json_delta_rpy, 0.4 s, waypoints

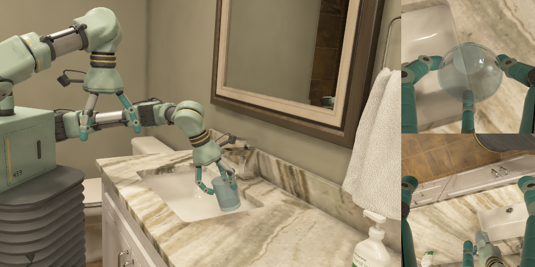R 439 -102 1122, 0 0 -100, 0 100 0, 142, tips 0 -82 147, 71 41 147, -71 41 147. L 696 140 924, 42 18 -89, 82 -50 28, 71, tips 0 50 146, 39 -22 146, -31 -18 146. Camera 900 -846 1327, -26 93 -24, 96 28 5

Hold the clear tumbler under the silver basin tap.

{"right": {"position": {"x": -0.3, "y": 0.1, "z": 0.2}, "rotation": {"roll": 0.0, "pitch": -0.1, "yaw": 0.0}}, "left": {"position": {"x": -36.3, "y": 44.1, "z": -1.9}, "rotation": {"roll": -1.3, "pitch": 4.6, "yaw": 17.9}, "grip": 0.39, "thumb": {"thumb_x": 1.0, "thumb_y": -14.0, "thumb_z": -1.0}, "index": {"index_x": -13.0, "index_y": 17.0, "index_z": -4.0}, "middle": {"middle_x": 1.6, "middle_y": 1.8, "middle_z": -0.3}}}
